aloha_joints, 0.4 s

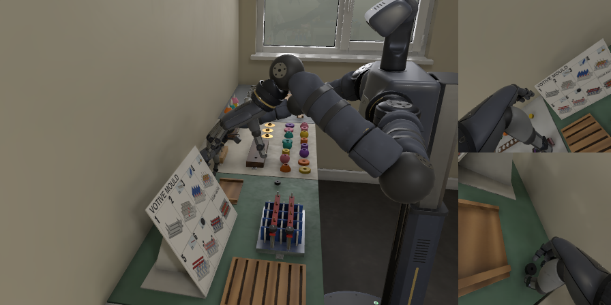R joints 57 32 -68 50 92 -45 -43, 671 -239 20, 0 0 -100, 70 71 0, 19, tips 15 23 125, 15 72 125, 7 44 74, -10 40 66, -21 39 59. L joints 91 85 -58 116 86 -88 30, 450 399 426, 0 0 -100, -100 0 0, 96, tips 15 12 123, 21 -106 124, 4 -106 125, -13 -107 122, -28 -104 102. Torso joints 754. Base. Camera 319 1250 813, 16 -90 -41, -98 -17 -1
[1.591, 1.488, -1.018, 2.025, 1.496, -1.528, 0.526, 1.00, 0.015, 0.012, 0.123, 0.021, -0.106, 0.124, 0.004, -0.106, 0.125, -0.013, -0.107, 0.122, -0.028, -0.104, 0.102, 1.000, 0.561, -1.194, 0.870, 1.606, -0.778, -0.748, 0.20, 0.015, 0.023, 0.125, 0.015, 0.072, 0.125, 0.007, 0.044, 0.074, -0.010, 0.040, 0.066, -0.021, 0.039, 0.059, 0.754, 0.000, 0.000, 0.000]

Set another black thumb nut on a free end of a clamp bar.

[1.591, 1.487, -1.018, 2.025, 1.496, -1.528, 0.526, 1.00, 0.015, 0.012, 0.123, 0.021, -0.106, 0.124, 0.004, -0.106, 0.125, -0.013, -0.107, 0.122, -0.028, -0.104, 0.102, 1.010, 0.555, -1.230, 0.850, 1.644, -0.758, -0.768, 0.08, 0.015, 0.031, 0.125, 0.015, 0.063, 0.125, 0.006, 0.043, 0.074, -0.010, 0.040, 0.066, -0.021, 0.040, 0.059, 0.754, 0.000, 0.000, 0.001]
